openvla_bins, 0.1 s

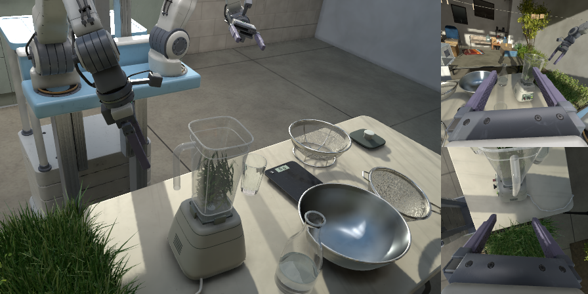R -174 9 835, 21 75 62, 26 57 -78, 80. L 97 -341 1232, 15 62 -77, -92 -19 -34, 80. Camera 890, 11 -82 -56

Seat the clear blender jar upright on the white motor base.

done
